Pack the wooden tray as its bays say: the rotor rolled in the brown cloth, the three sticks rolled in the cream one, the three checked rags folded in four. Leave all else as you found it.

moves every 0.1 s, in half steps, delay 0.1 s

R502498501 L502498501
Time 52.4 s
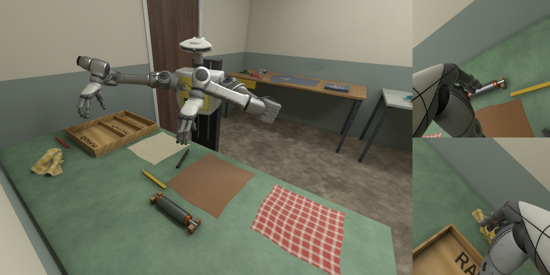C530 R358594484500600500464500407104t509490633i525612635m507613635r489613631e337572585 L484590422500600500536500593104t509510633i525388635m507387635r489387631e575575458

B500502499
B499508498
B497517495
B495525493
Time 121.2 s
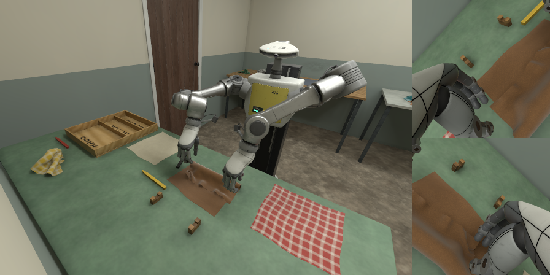C530 R490620424511598518449521417030t515527634i525574636m507574635r489575631e473584516 L534620386519597515575475561031t515472634i525426635m506426636r489425632e621530416

R533470526479506514500 L553480500491512515500
R535472530479506514500 L557480501492512514500
R539474535479506514500e491500518 L562482505492512514500
R542476537479506514500e492504517 L567486509493514512500
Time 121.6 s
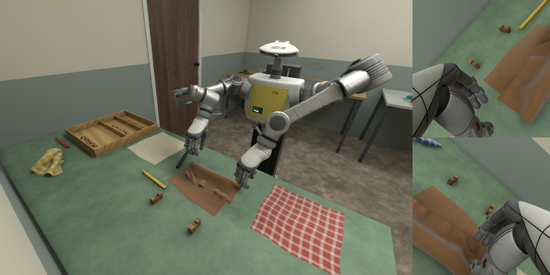C530 R497614429500600501444501417031t515527634i525574636m507575635r489575631e469583523 L544616385509599506583489555032t515473634i525425635m506425636r489425632e638524415

R542478540479508514500 L571490512493514512500
R541480539482506514500 L569492513493512512500
R528490526490504507500 L545498510497508508500
R510496510498502503500 L516500505
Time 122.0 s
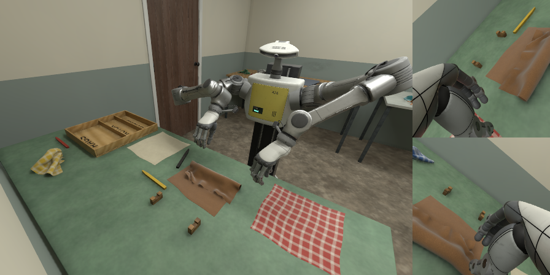C530 R505609436490598486441483421031t515527634i525574636m507575635r489575631e467582527 L558614387500600499588500548032t515473634i525425635m506425636r489425632e659526414

R499500502
hold
hold
hold
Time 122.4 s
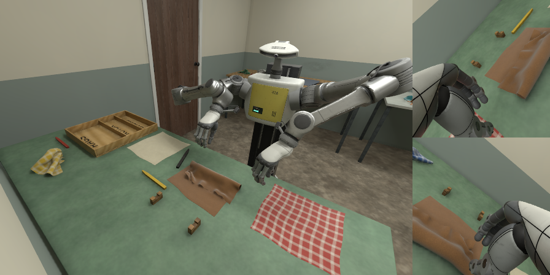C530 R505609436489598486441482421031t515527634i525574636m507575635r489575631e467582526 L559614387500600500588500547032t515473634i525425635m506425636r489425632e661526414

hold
R502498504 L502498501
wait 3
Rt500502500i500505500m500501500
Rt503520499i501520501m500514504r500506501
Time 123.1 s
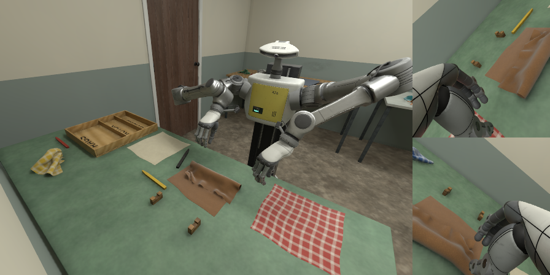C530 R506609437489598486441483421031t515527634i525574636m507575635r489575631e467582526 L559614387500600500588500547032t515473634i525425635m506425636r489425632e661526414

Rt509547489i503550492m500545502r499522503
Rt513565474i504568473m499564492r496552495
Rt512557467i502552472m498569472r494563481
Rt507531477i500524482r494548477
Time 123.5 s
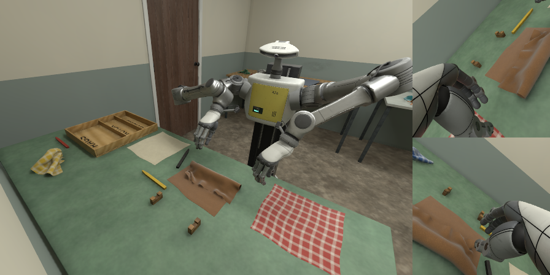C530 R506609437489598486441483421036t523572625i528627627m507621638r487603634e467582526 L559614387500600500588500547032t515473634i525425635m506425636r489425632e661526414

Rt502509492i500508492
Rt501504496i500504495m500506494r498510490
Rr499507493
R502508491495500504500
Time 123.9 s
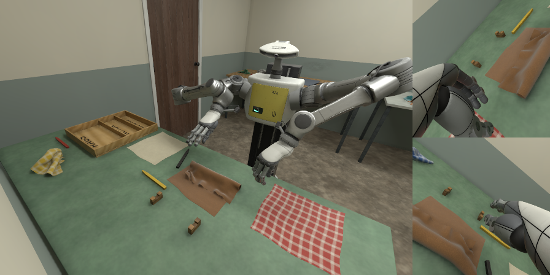C530 R506609437489598486441482421041t530602604i529653607m505665612r481651610e467582526 L559614387500600500588500547032t515473634i525425635m506425636r489425632e661526414

R506524472487500510500
R509538459481500515500
R510544457478498516500
R508544461477500517500
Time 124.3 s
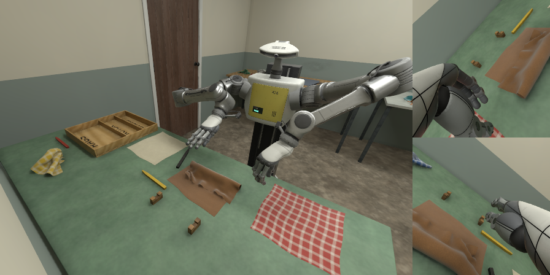C530 R506614431483596479442473423039t530605601i528654605m505666610r481657605e469585524 L559614387500600500588500547032t515473634i525425635m506425636r489425632e661526414

R506542466477500517500e517550488
R508540471478500516500e511520486
R511540476479498514500e506446472
R511536479481498515500e513368447
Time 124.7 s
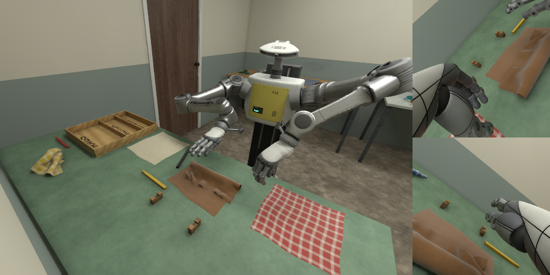C530 R507623422472589464446455429039t531605601i528654605m505666610r481656606e471592521 L559614387500600500588500547032t515473634i525425635m506425636r489425632e661526414

R505536484483500512500e537340430
R497536488488502509500e556366424
R496538489494502505500e558418434
R497540490498502503500e552458446
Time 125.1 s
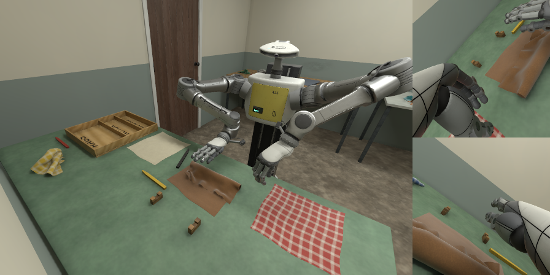C530 R508631417465581453452441435039t531605601i528654605m505666610r481656606e478564507 L559614387500600500588500547032t515473634i525425635m506425636r489425632e661526414

R500540493499500502500e549476452
R502534494499500502500e545482459
R501528498e530498470
R500522503e521502479
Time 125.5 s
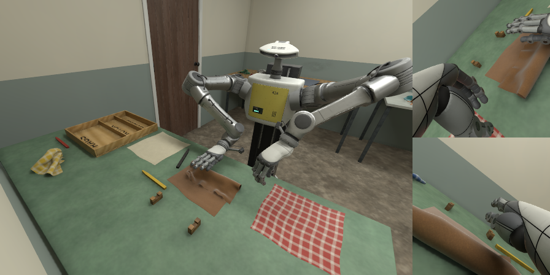C530 R508639415464579451453439437039t531605601i528654605m505666610r481656606e489556497 L559614387500600500588500547032t515473634i525425635m506425636r489425632e661526414

R499518504e518504483
R500514503e511508489
Re508504493
R500500503499500502500
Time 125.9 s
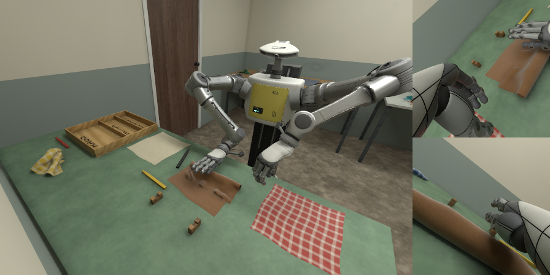C530 R508644415463579451453439437039t531605601i528654605m505666610r481656606e492556494 L559614387500600500588500547032t515473634i525425635m506425636r489425632e661526414

R500498503
R500498503500500500500
hold
R500502503
R500504503
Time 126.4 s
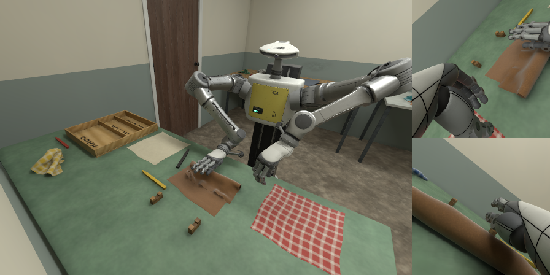C530 R508644415463579451453438437039t531605601i528654605m505666610r481656606e493556493 L559614387500600500588500547032t515473634i525425635m506425636r489425632e661526414

R499506502
R499504502e504504495
R500502503e508498493
Re501500498
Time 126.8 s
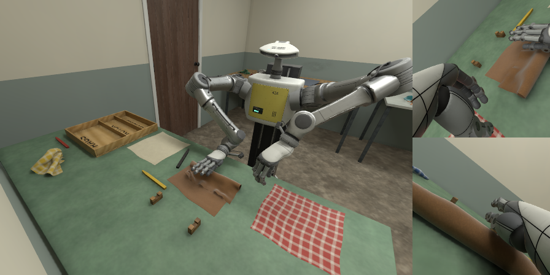C530 R508645415463579451453438437039t531605601i528654605m505666610r481656606e493557493 L559614387500600500588500547032t515473634i525425635m506425636r489425632e661526414

hold
hold
hold
hold
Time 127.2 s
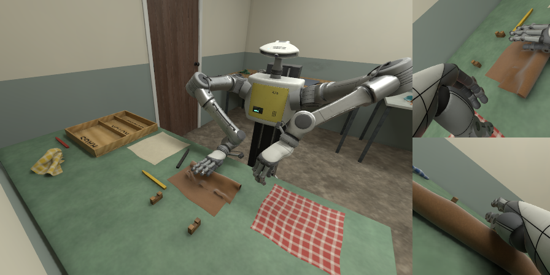C530 R508646415463579451453438437039t531605601i528654605m505666610r481656605e493557493 L559614387500600500588500547032t515473634i525425635m506425636r489425632e661526414

R498498503
R496500502
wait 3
R500500503
R500502503e506500495
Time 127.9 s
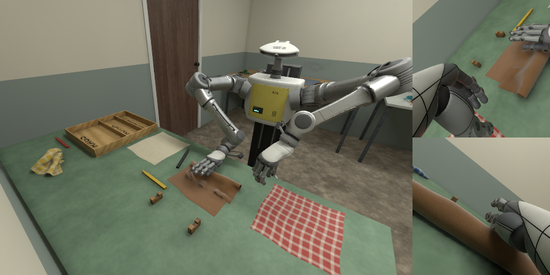C530 R507646415463579451453438437039t531605601i528654605m505666610r481656606e493557493 L559614387500600500588500547032t515473634i525425635m506425636r489425632e661526414

R500502503e508500493
R500502503e506500495
Re502504497
hold
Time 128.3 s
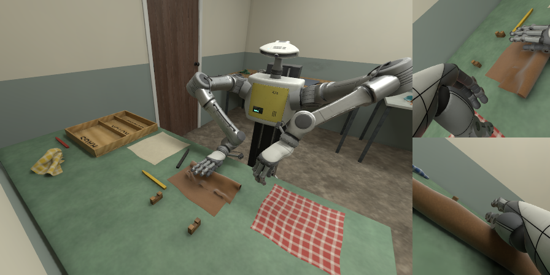C530 R508647415463579451453438437039t531605601i528654605m505666610r481656606e495557492 L559614387500600500588500547032t515473634i525425635m506425636r489425632e661526414

R499498502
hold
hold
R502502504
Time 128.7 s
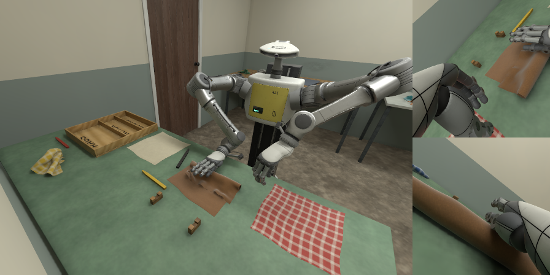C530 R507647415463579451453438437039t531605601i528654605m505666610r481656606e495557492 L559614387500600500588500547032t515473634i525425635m506425636r489425632e661526414

R501504506
R502502507
R504500508t500499501
R507500510
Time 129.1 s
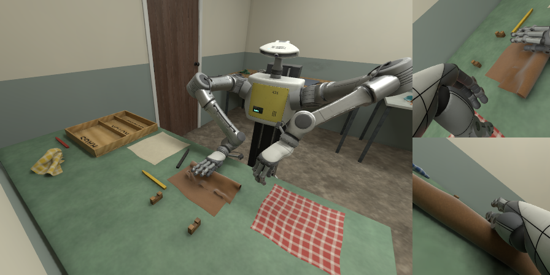C530 R508647415463579451453438437038t531606600i528654605m505666610r481656605e495557492 L559614387500600500588500547032t515473634i525425635m506425636r489425632e661526414

R509500515
R511500519t499497503
R514500521
R516500525t499496504
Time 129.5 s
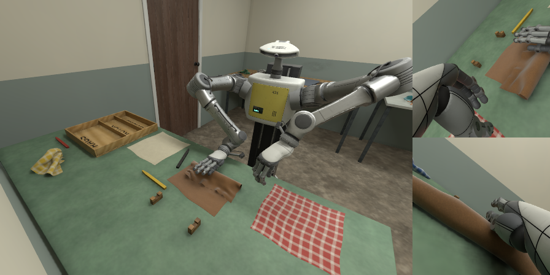C530 R510647418463579451453438437037t531607598i528654605m505666610r481656606e495557492 L559614387500600500588500547032t515473634i525425635m506425636r489425632e661526414

R518502526t499497504
R512502517
hold
Rt499497504
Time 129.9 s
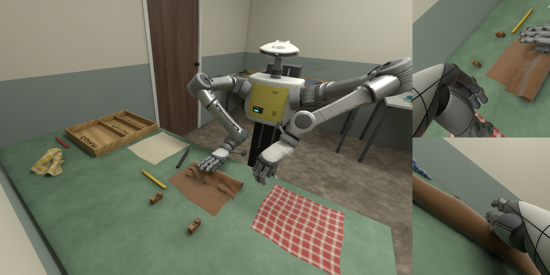C530 R513647422463579450453438437038t531606599i528654605m505666610r481656606e495557491 L559614387500600500588500547032t515473634i525425635m506425636r489425632e661526414

Rt499496505
Rt499496505
hold
Rt499496505
hold
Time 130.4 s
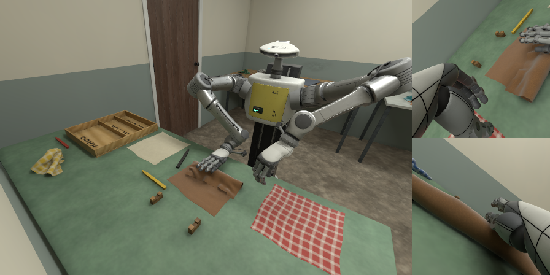C530 R513647422463579450453438437040t530604602i528654605m505666610r481656606e495557491 L559614387500600500588500547032t515473634i525425635m506425636r489425632e661526414

R500502503t499495505
R504502508
R507502513t499496504
R509504515t499497504
R509504515503500500500
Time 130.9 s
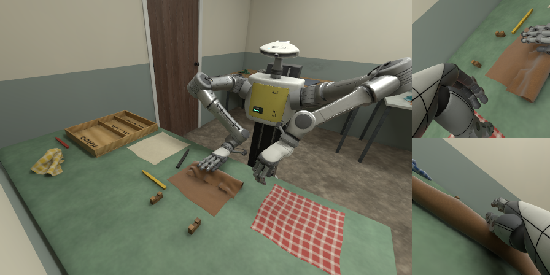C530 R514647423463579450453438437039t530605601i528654605m505666610r481656605e495557491 L559614387500600500588500547032t515473634i525425635m506425636r489425632e661526414

R511504516e510496493
R509502517t499496505e520490487
R511502516e521490486
R509502515t499495505e516490489
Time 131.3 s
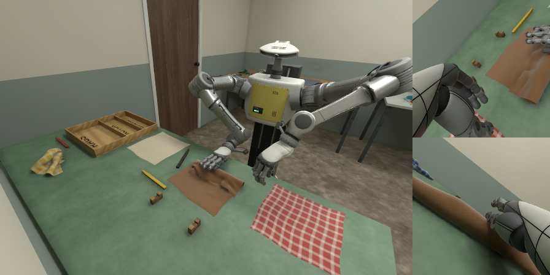C530 R516647426463579451453439437039t531605601i528654605m505666610r481656605e498556490 L559614387500600500588500547032t515473634i525425635m506425636r489425632e661526414

R509502517503500500500e510496493
R508502516t499497503
R505502509t499496505
Rt498494507
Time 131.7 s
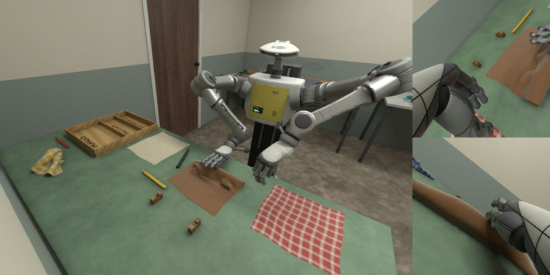C530 R518647429463579452452439436038t531606599i528654605m505666610r481656606e500554488 L559614387500600500588500547032t515473634i525425635m506425636r489425632e661526414

hold
Rt498493508
hold
R497502498t498492508
R492502494
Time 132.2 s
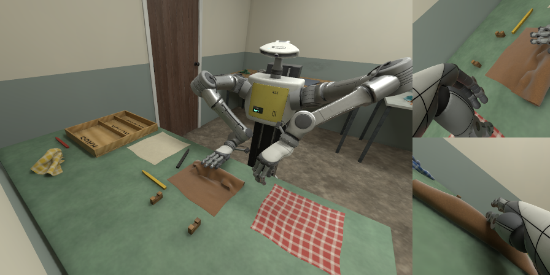C530 R518647429463579452452439436038t531606600i528654605m505666610r481656605e500554488 L559614387500600500588500547032t515473634i525425635m506425636r489425632e661526414

R490502490500500500500
R489502489t498492509
R489504489t498494507
R490504490
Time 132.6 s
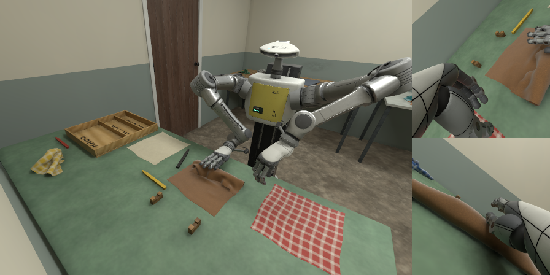C530 R517647427463579451452439437039t530604600i528654605m505666610r481656605e500554488 L559614387500600500588500547032t515473634i525425635m506425636r489425632e661526414

R489504489
R489504489500500500500
R489504489t498495507
R487506490
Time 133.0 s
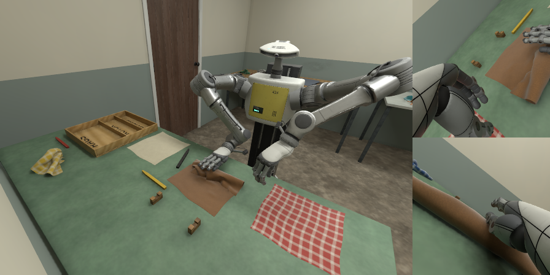C530 R515647424463579451452439437039t531605600i528654605m505666610r481656606e499554489 L559614387500600500588500547032t515473634i525425635m506425636r489425632e661526414

R487506490502500501500t498494507
R489504491t498493508
R494504495
R496504499500500500500
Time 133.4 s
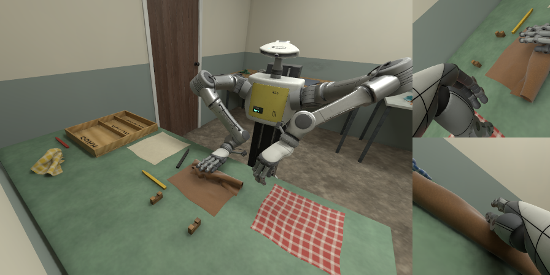C530 R513647422463579451453438437039t530605601i528654605m505666610r481656606e499554489 L559614387500600500588500547032t515473634i525425635m506425636r489425632e661526414

hold
hold
R492506497
R487504490
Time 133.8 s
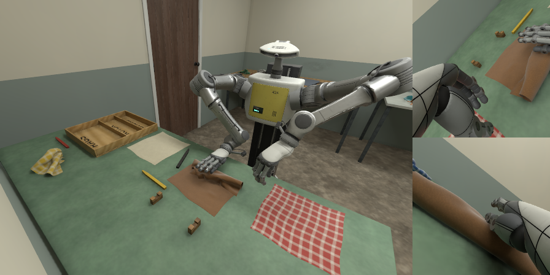C530 R512647421463579450453438437040t530604602i528654605m505666610r481656605e499554489 L559614387500600500588500547032t515473634i525425635m506425636r489425632e661526414

R485504486t498494506
R485506486
R487506487t499495506
R487506487t499495506
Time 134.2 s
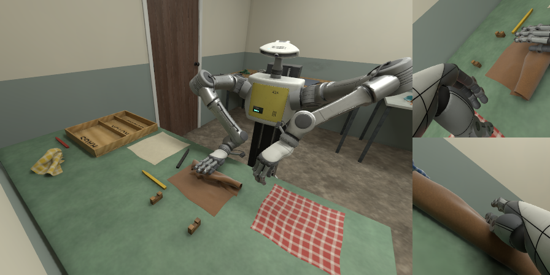C530 R510647418463579450453438437039t530604601i528654605m505666610r481656606e498554489 L559614387500600500588500547032t515473634i525425635m506425636r489425632e661526414

R487506487
R485506486t499495505
R485504486
R487504487t499496505
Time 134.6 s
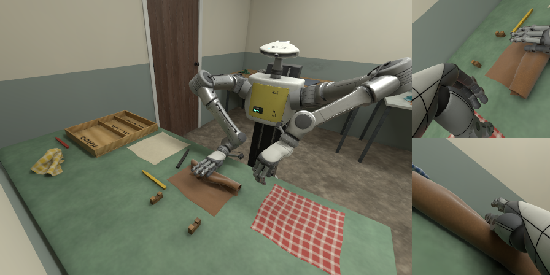C530 R508647415463579451453439437040t530604602i528654605m505666610r481656606e498554490 L559614387500600500588500547032t515473634i525425635m506425636r489425632e661526414

R487504487t499496505
R485506486
R485502486t499497503
R485502486
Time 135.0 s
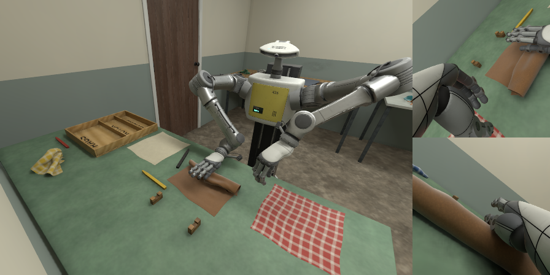C530 R505647411463579451452439437042t530602604i528654605m505666610r481656606e498554490 L559614387500600500588500547032t515473634i525425635m506425636r489425632e661526414

R485504486t499498502
R485506486t500499501
R485506486t500500501
R485506486t500500501
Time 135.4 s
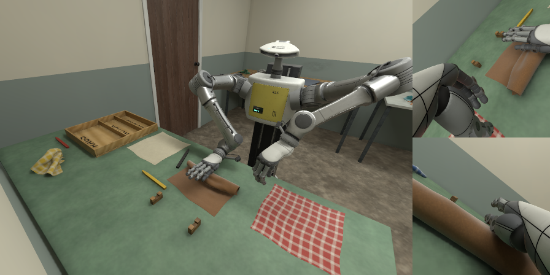C530 R503646408464579451452439437041t530603603i528654605m505666610r481656606e498554490 L559614387500600500588500547032t515473634i525425635m506425636r489425632e661526414

R490504493
Rt500499501
hold
Rt500499501
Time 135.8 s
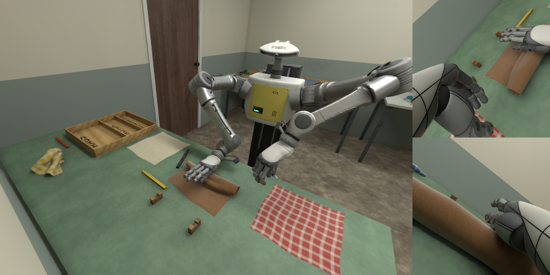C530 R501647406463579451452439437040t530604602i528654605m505666610r481656606e497555490 L559614387500600500588500547032t515473634i525425635m506425636r489425632e661526414

hold
Rt500501500
R492504497
R489502489499500502500t500499501
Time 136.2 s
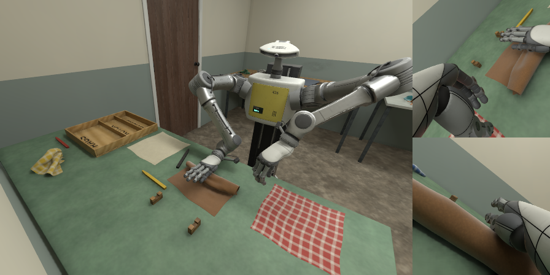C530 R501647406463579451452439437040t530603603i528654605m505666610r481656605e498555490 L559614387500600500588500547032t515473634i525425635m506425636r489425632e661526414

R488498486t500501500
R490496487499500502500t500499501
R489500489t500499501
R487500487t500501498
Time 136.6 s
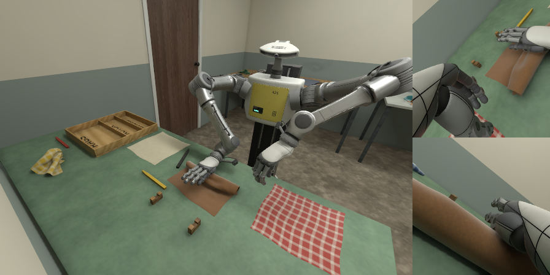C530 R499647403463579451453438437041t530603603i528654605m505666610r481656605e498556490 L559614387500600500588500547032t515473634i525425635m506425636r489425632e661526414

R487500487497500500500t500501499
R487500487t500501499
R488500486
R488500486
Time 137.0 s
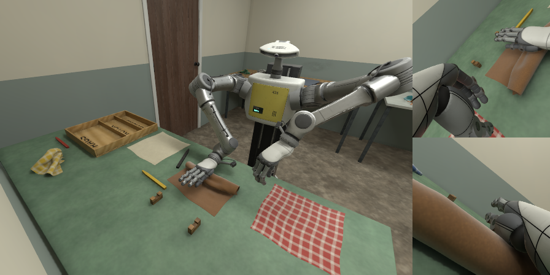C530 R496647400463578450453438437040t530604602i528654605m505666610r481656606e498557489 L559614387500600500588500547032t515473634i525425635m506425636r489425632e661526414

R487498487499500502500
R489498489
hold
hold
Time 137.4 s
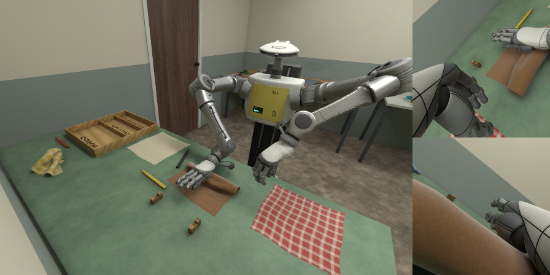C530 R494648396462578450453437437039t531605601i528654605m505666610r481656606e498559489 L559614387500600500588500547032t515473634i525425635m506425636r489425632e661526414

hold
R501486506
R504476508
R506472512
